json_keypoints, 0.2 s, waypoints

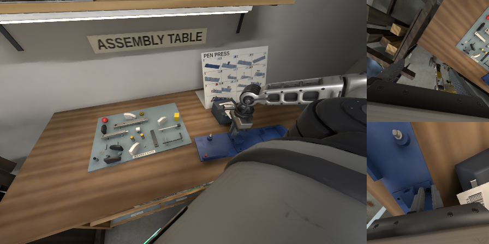R 234 -452 885, -1 0 -100, 81 -59 0, 18. L 436 363 1251, 0 0 -100, 0 -100 0, 110. Base. Head -38 48. Camera 102 -49 1347, 53 -41 -74, -62 -79 0
{"right": {"points": [234.8, -451.7, 1005.1, 219.0, -441.1, 885.2, 249.4, -463.1, 885.1]}, "left": {"points": [436.2, 362.5, 1370.7, 436.3, 297.5, 1250.7, 436.3, 427.5, 1250.8]}, "base": [0.0, 0.0, 0.000], "head": [-0.665, 0.837]}

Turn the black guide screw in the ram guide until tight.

{"right": {"points": [234.2, -451.5, 1005.4, 215.3, -449.2, 885.4, 252.4, -455.1, 885.4]}, "left": {"points": [436.3, 362.5, 1370.7, 436.3, 297.5, 1250.7, 436.3, 427.5, 1250.7]}, "base": [0.0, 0.1, 0.000]}
